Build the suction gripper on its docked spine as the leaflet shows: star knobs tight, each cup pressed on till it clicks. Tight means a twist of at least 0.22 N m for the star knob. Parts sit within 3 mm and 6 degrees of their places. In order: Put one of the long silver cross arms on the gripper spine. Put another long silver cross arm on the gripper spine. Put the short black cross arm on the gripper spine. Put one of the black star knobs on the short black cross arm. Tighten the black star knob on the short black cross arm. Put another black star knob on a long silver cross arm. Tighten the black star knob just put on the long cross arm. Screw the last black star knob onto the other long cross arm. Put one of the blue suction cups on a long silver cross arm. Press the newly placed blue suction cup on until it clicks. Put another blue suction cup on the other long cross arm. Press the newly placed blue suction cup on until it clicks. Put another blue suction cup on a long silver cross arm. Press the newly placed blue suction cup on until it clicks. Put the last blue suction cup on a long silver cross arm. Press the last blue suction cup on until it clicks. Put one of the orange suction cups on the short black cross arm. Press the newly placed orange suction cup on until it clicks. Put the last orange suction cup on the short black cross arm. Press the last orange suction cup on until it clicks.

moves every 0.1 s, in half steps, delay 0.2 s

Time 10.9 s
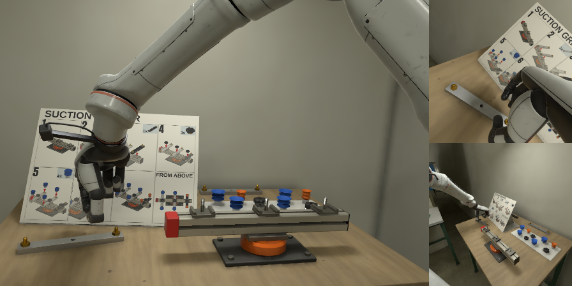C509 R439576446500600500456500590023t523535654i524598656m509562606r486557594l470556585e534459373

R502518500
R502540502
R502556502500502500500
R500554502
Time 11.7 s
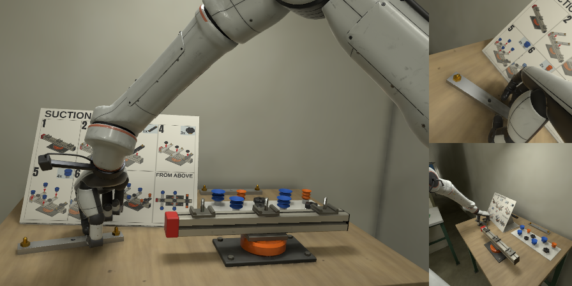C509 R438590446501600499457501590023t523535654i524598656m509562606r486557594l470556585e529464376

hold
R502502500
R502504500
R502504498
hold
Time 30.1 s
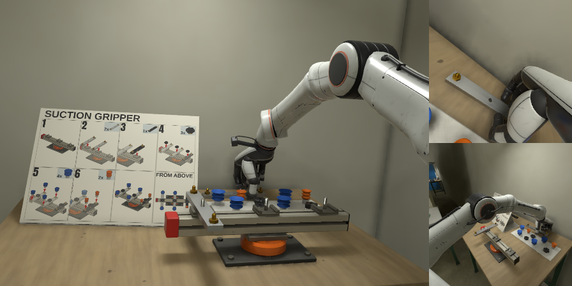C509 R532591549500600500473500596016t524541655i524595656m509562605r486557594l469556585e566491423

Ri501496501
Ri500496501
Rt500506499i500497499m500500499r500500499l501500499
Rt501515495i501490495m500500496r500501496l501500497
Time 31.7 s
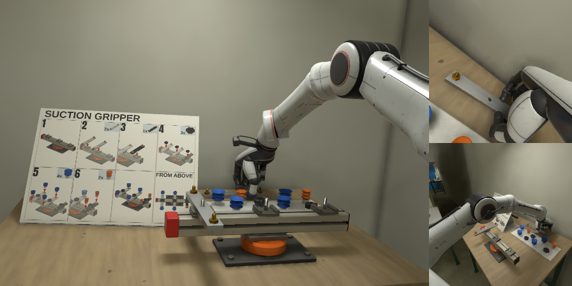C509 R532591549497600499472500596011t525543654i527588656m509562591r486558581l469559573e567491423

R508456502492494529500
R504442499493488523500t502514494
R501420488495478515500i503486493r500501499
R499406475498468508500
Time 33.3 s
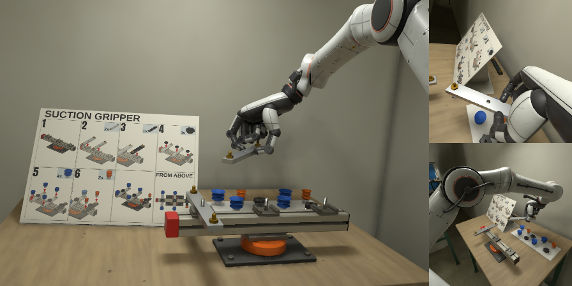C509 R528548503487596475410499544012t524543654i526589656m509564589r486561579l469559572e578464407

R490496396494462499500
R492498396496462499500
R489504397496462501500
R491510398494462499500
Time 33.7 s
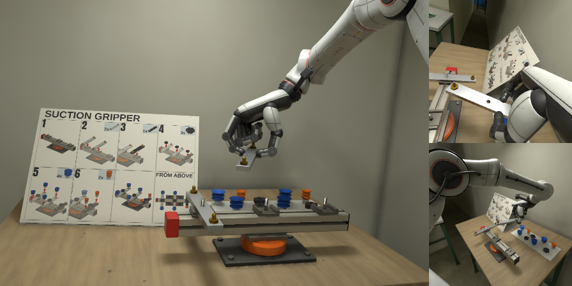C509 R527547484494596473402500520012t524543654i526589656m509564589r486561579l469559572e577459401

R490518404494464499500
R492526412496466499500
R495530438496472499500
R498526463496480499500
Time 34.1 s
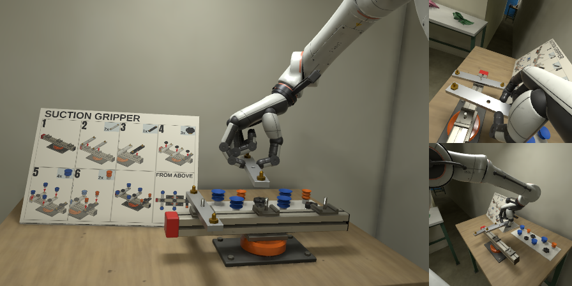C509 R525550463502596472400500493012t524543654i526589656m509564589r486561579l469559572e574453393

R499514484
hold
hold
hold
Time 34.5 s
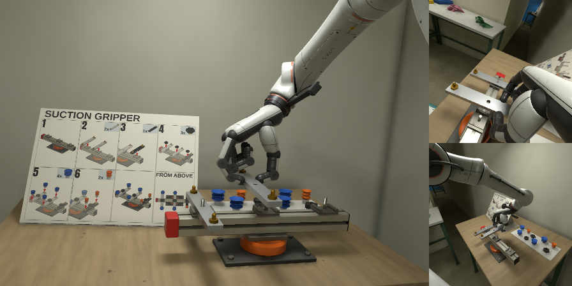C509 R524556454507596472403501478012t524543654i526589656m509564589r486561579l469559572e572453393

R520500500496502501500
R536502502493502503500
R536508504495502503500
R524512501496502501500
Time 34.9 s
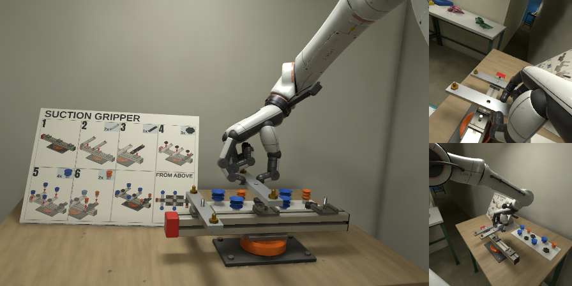C509 R525556454507595471402500478012t524543654i526589656m509564589r486561579l469559572e573453393

R511510498
hold
hold
hold
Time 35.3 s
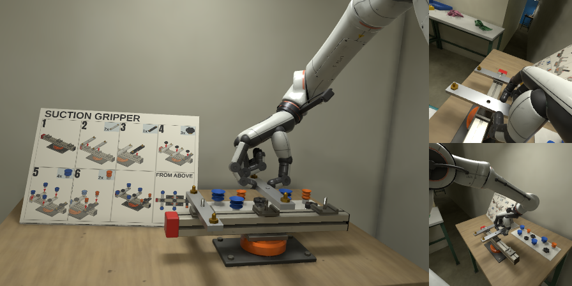C509 R531559454504594467402498480012t524543654i526589656m509564589r486561579l469559572e575454396

R500504500502498500500
R500512500504498501500
R500520498t501513495
R502524498
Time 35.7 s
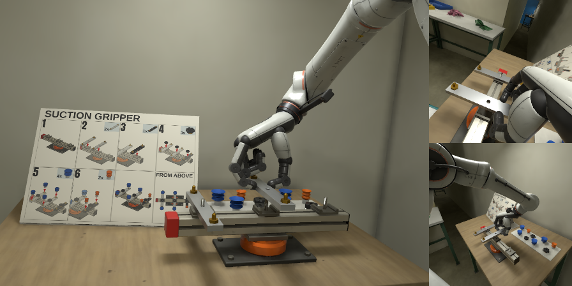C509 R531559454505595468402498479012t524543654i526589656m509564589r486561579l469559572e575455396

R502526498
R500524498
R500514498
hold
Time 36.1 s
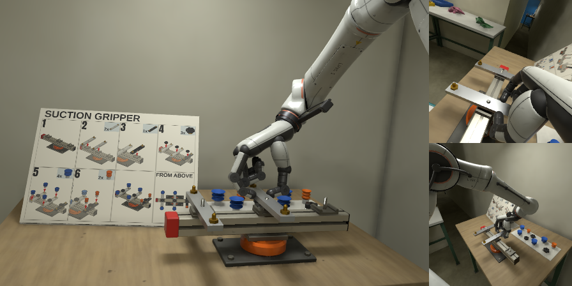C509 R531565454505595469402498479012t524543654i526588656m509564589r486561579l469559572e574456398

hold
R503496497512500503500t501510496i501489495
R503496495523500505500t500503499i500496499
R501494494528500504500t500499500i500501500
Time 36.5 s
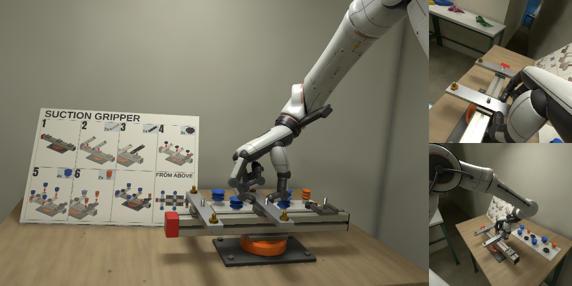C509 R531567454505595470402498479012t524543654i526588656m509564589r486561579l469559572e575455397

R501496494528500504500t500499500
R501498494528500504500t500498500i500502500
R503496495526500503500t500498500i500502500
R501496496516500501500t500494501i500506500m500499503r500499502l500499502
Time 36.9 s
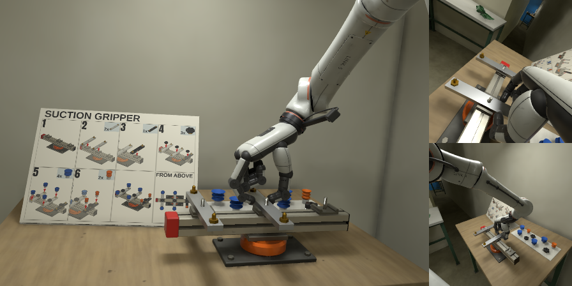C509 R531567455502600490402499478015t524541655i525590656m509564589r486561579l469559572e576448386

R500494498506500501500t499495500i499507500m500499508
R500480498i499505500m500499508r500497508l501497507
R500460498m500500509r500498506l501499504
R500438498m500499508l501498507
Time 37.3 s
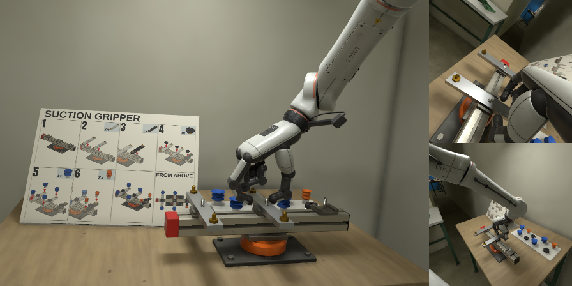C509 R531566455500600500402500479023t524536655i524597657m509563594r486560582l469558574e577446381

R500428498500498500500m500499507r500500503l501499506
R502434498
R500450498r500500503
R500474500r500500503l500500501
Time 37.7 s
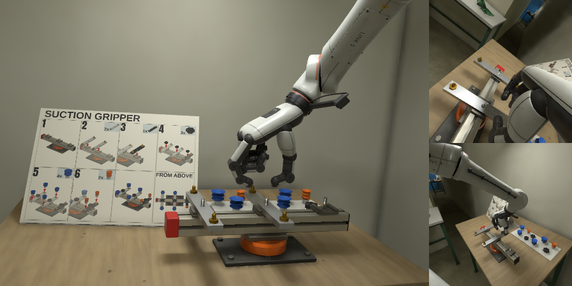C509 R531555455500600501402500478024t523535655i524598657m509562604r486558588l469556582e578443376

R500492500r500500503
hold
Rr500499502
hold
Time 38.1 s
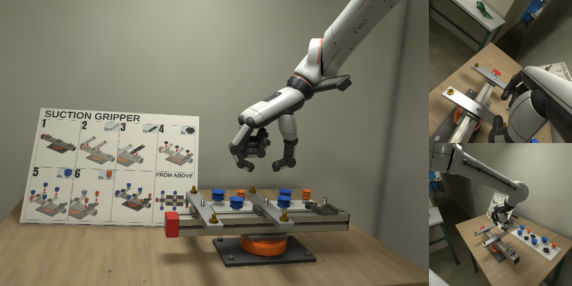C509 R530548455500600501403500478023t523535655i524598657m509562605r486558592l469556584e579443374

hold
R502498498
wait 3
Rt506503502i499505502m500500502
Rt536521503i499525511m499499521r500499507l501500502
Rt562547492i502560508m496540564r497513549l500499519
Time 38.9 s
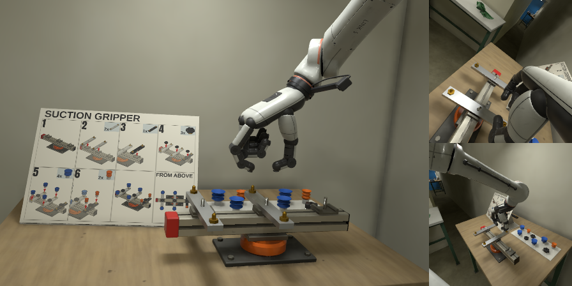C509 R531548455500600500403500478023t523535655i524598657m509562605r486557594l469556584e579443374

Rt562571472i506584488m496615562r491573576l490530557
Rt530580455i514573472m499643518r489636541l475591552
Rt497566455i512540475m501604478r492623498l474609516
R502498498t484537474i508514487r499565474l483577483
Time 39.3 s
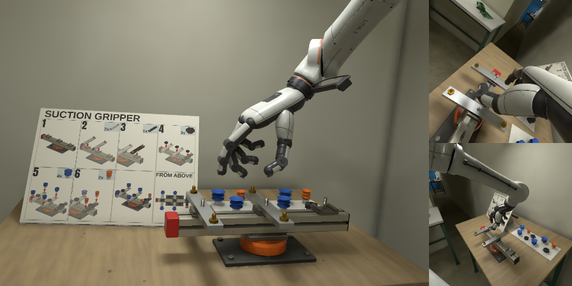C509 R531548455500600500402500478044t596594640i527677659m504641681r479600667l467569630e579443374

Rt491512491i503502498m500506494l496527484
Rt497494510i502490510m500470517r502489508l499503497
Rt489483521i503476521m501392519r505423524l504467518
Rt475476524i503469524m502356465r509367486l517409508
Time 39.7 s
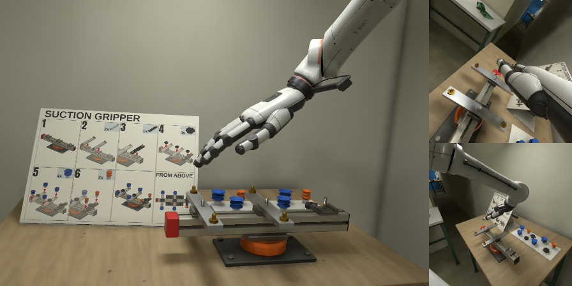C509 R531548455500600500403500478039t586644606i538701640m506708655r476696648l443666629e579443374

Rt464475517i502468520m502393417r508381428l524393462
Rt475483510r506441420l517429436
Rt487492503i500488506r501491456l509482448
Rt498497501m500501492r500500489l504500481
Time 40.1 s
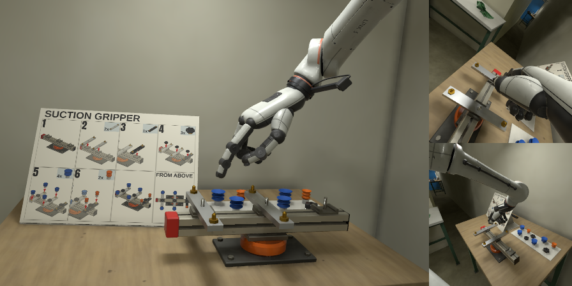C509 R531548455501600500402501478000t553617634i541664669m508556608r486553612l462557616e579443374

Rt499499499r500502493l502501492
R500500510t500499499r500502494l501501495
R500502531504502501500t499499499r500500497l500500497
R500504555509504504500r500501499l500500498
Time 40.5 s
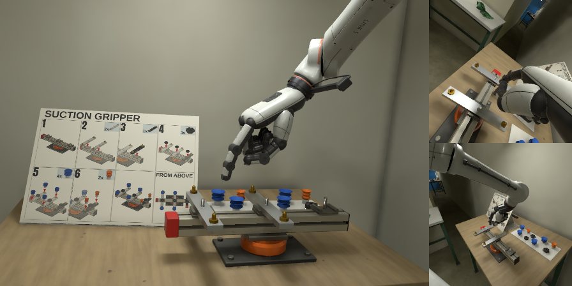C509 R531548456500600500403500478000t547611635i541656672m508557591r486553584l469553579e578443375

R499506580515504505500
R498506596517506506500
R496508597517506506500
R496510597519506508500
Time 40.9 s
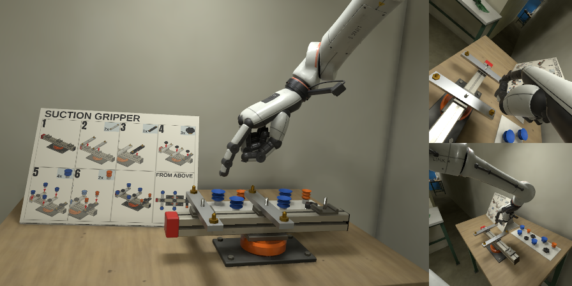C509 R530549470498600508402500480000t546611634i541656672m508557591r486554583l469553577e578445381

R497512600521506509500
R497514602521506509500
R494516597521506509500
R492520596521506507500
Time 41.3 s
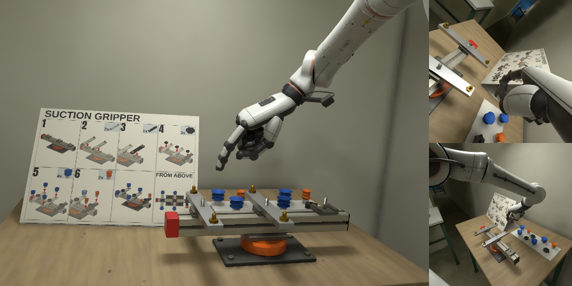C509 R529552493494598519401497485000t546611634i541656672m508557591r486554583l469553577e578452393

R492524596521506507500
R489528598521506509500
R490532596519504508500
R488534594519504508500
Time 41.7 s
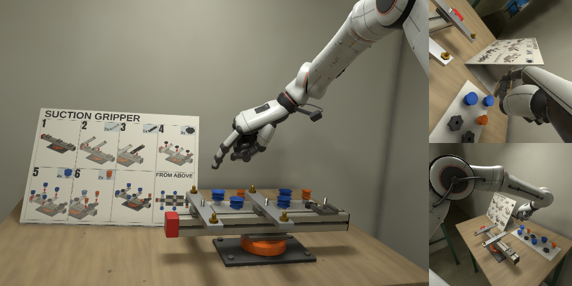C509 R527557515490594531401494488000t546611634i541656672m508557591r486554583l469553577e577462405

R486534593521506509500
R483536590521506509500
R475540589519504508500
R459540575517504508500
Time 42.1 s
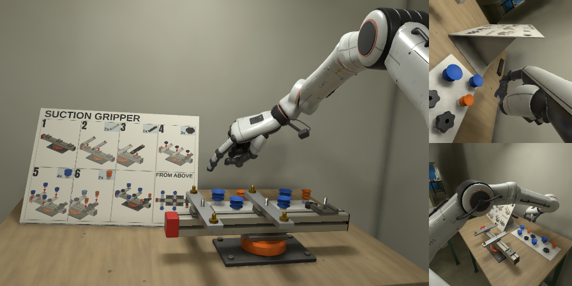C509 R524565537487590542401490491000t546611634i541656672m508557591r486554583l469553577e576478418

R440536551515504507500
R426528523513502505500
R418520499
R421516487
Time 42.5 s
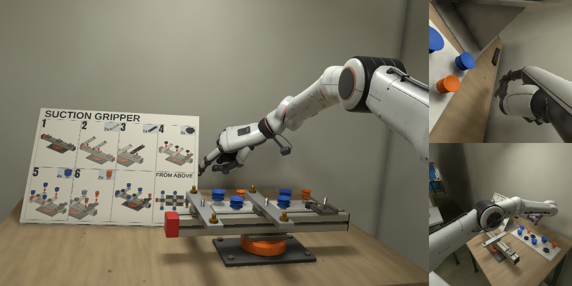C509 R512574552484585550401486492000t546611634i541656672m508557591r486554583l469553577e571499427

R434512484
R454508486
R479500491
hold
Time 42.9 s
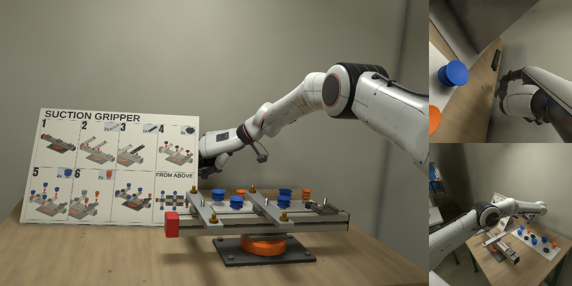C509 R498578550484584552401486492000t546611634i541656672m508557591r486554583l469553577e564500426

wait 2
R500498498
R498498498
R481498494
R462500488
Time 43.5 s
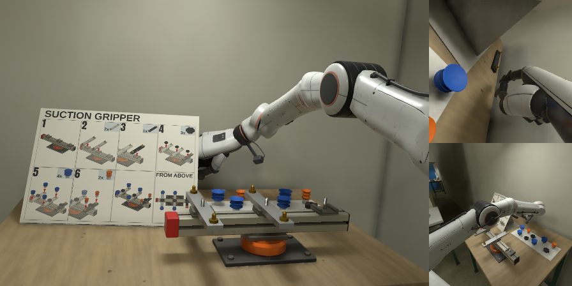C509 R497577550483584552401486492000t546611634i541656672m508557591r486554583l469553577e564500426

R446502484
R438500483
R434500482
R435500480
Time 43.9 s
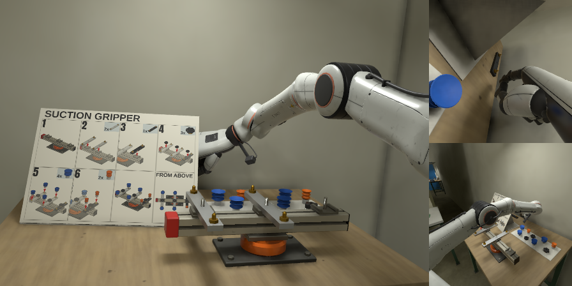C509 R490578548483584552401485492000t546611634i541656672m508557591r486554583l469553577e561501425

R438502483
R446504484
R464514488
R485520495
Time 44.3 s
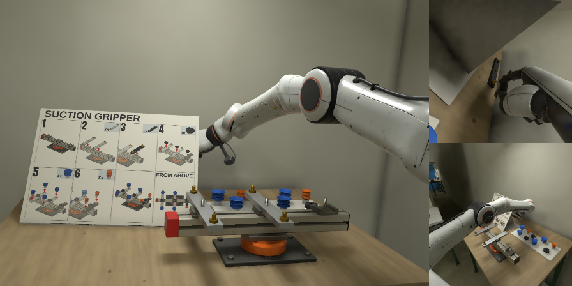C509 R476579545484584552401486492000t546611634i541656672m508557591r486554583l469553577e554504424

R497522497
R500522498
R500514498
hold
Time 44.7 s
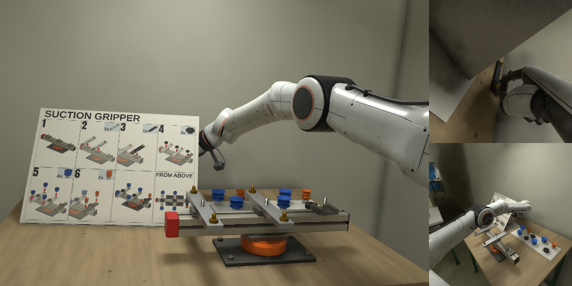C509 R471583543484584552401486492000t546611634i541656672m508557591r486554583l469553577e551507424

hold
hold
R510498500
R520498502
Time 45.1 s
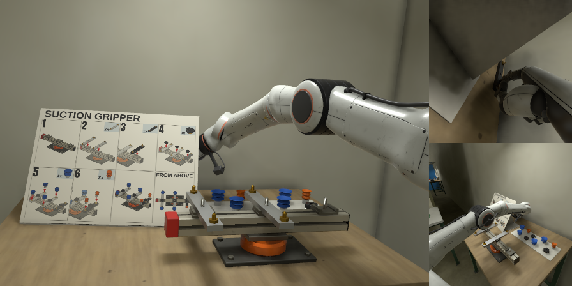C509 R470585543483584552401485492000t546611634i541656672m508557591r486554583l469553577e551509424

R534496505
R546496506
R554496505498502500500i499498500
R558498506496502499500
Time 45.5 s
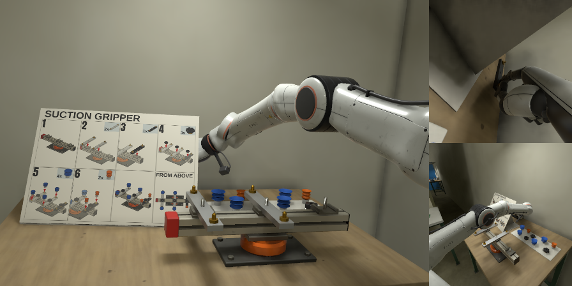C509 R476585545483584552401486492000t546611634i541657672m508557591r486554583l469553577e553507424

R561498503497502497500
R566498500495502497500
R566496500493502496500
R567496500491502496500
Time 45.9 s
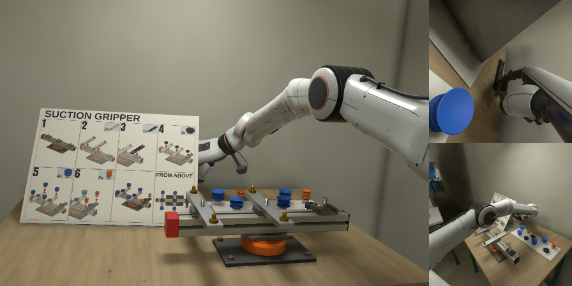C509 R488585546485585551401486493000t546611634i540656672m508557591r486554583l469553577e559502425

R568496498491502496500i501499501
R567494500493502494500
R566496500493502494500
R566498500493502496500
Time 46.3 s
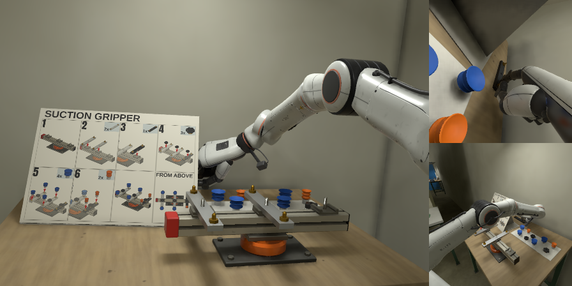C509 R504584546487588546401488496000t546611634i541656672m508557591r486554583l469553577e565499426

R567498502495502497500
R567496504495502495500
R564496506i500498501
R566498508497500497500
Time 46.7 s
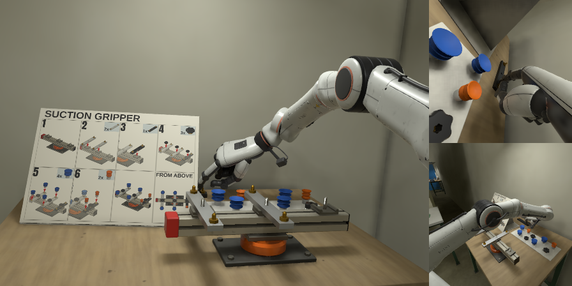C509 R520584546490590542400491497000t546611634i541656672m508557591r486554583l469553577e572497427

R568498508
R567498512
R565498512
R565498514
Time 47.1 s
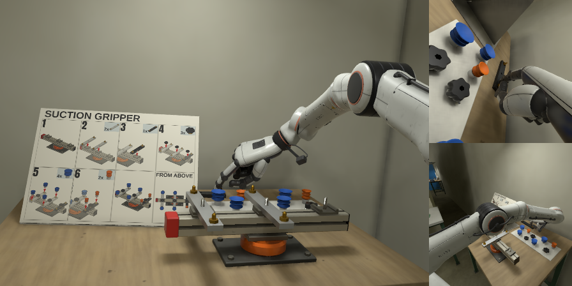C509 R535584549491591541400491497000t546611634i541656673m508557591r486554583l469553577e579500428

R565500514i499499500
R563500513
R557498510
R549496508i500499500
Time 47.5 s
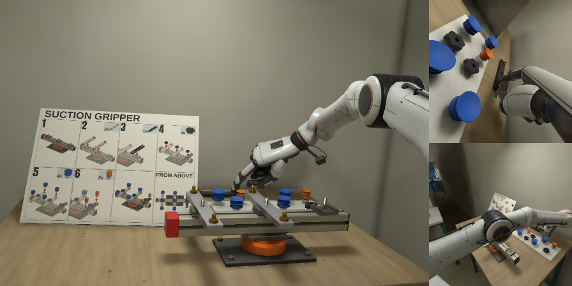C509 R549584552491591541400491497000t546611634i540656672m508557591r486554583l469553577e585506430

R522484503
R497470497i501499500
R485452495i501501500
R488444491
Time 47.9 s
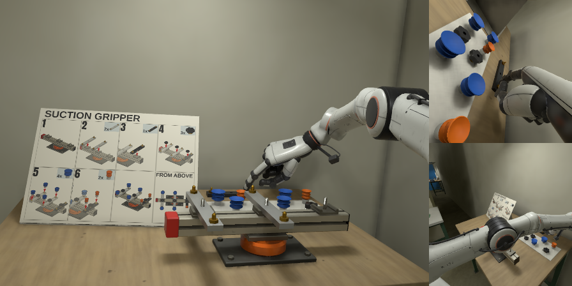C509 R555582553491591541400491497000t546611634i540655673m508557591r486554583l469553577e588510431

R491446492i500501500
R491458492
R495478495
hold
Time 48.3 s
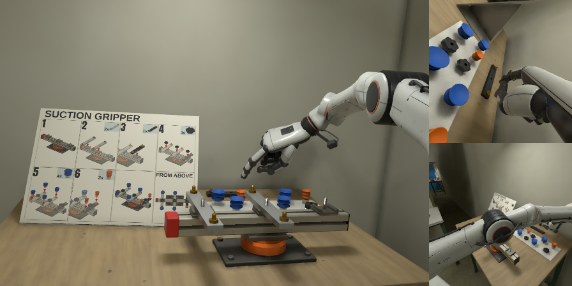C509 R553571552492591541400492498000t546611634i541656672m508557591r486554583l469553577e587502429

hold
hold
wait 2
R499496496
R497496495
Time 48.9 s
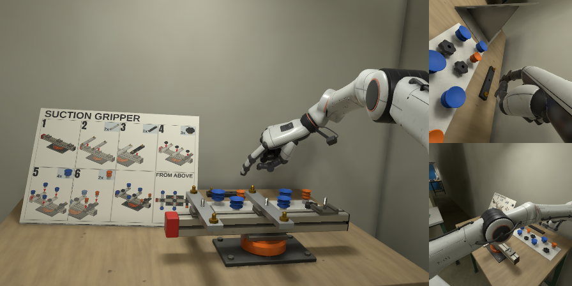C509 R552570552491591541400492498000t546611634i541656672m508557591r486554583l469553577e587502429

hold
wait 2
Rt501498503i499500500
Rt499479522i494498502m500501502
Rt491435543i488496503m500502507r500500502l501501502
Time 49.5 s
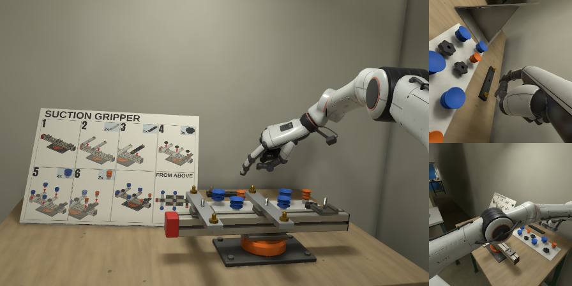C509 R552570552492591541400492498000t546611634i541656672m508557591r486554583l469553577e587501429

Rt481399539i486493504m501502510r500501505l501500502
Rt480402517i489494502m501501509r500503508l501502505
Rt484439499i492496501m500503507r500502507l501501504
Rt492471494m500503505
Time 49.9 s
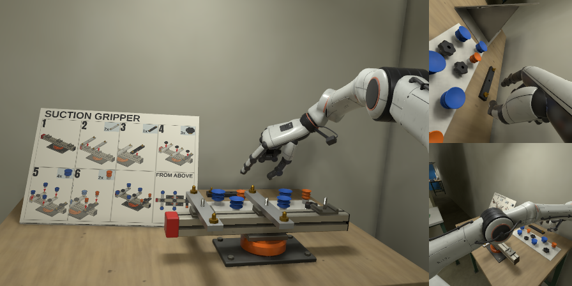C509 R552570552492591541400492498036t538549678i529653675m508559598r486554586l469553579e587501429

Rr500501502l501500502
Rr500501502l500501502
R500496498500502500500t499501500i500498500
R497496497498506502500t499507501i500493501
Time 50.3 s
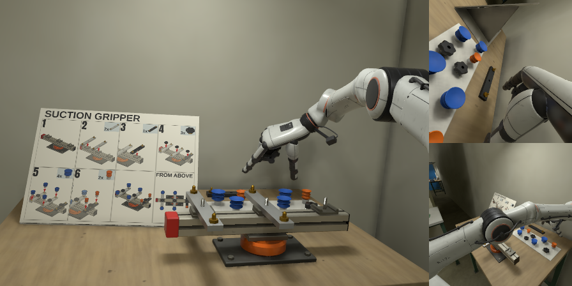C509 R552570552491591541400492498098t522485676i521648676m509562605r486556593l470554583e587501429

R491496494493512505500t500513501i500489501
R489496494491518506500t500515501i500493500
R487494495491522506500t500513500i500494498
R487494495491524506500t500512500i500492499
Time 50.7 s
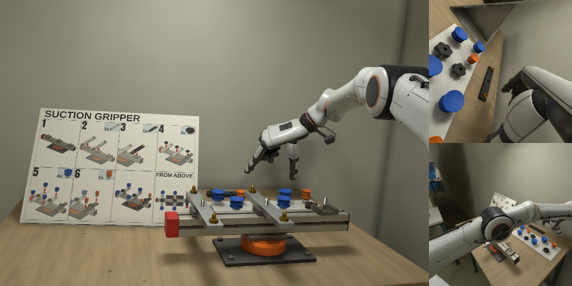C509 R551570552492592539401490503086t521492676i521637680m509562606r486557594l469555584e586500428

R487496495491522506500t500512500i500490500
R487496495491522506500t500512500i500488500
R487496495492524507500t500511500i500488500
R485494495493524505500t500509496i500489496
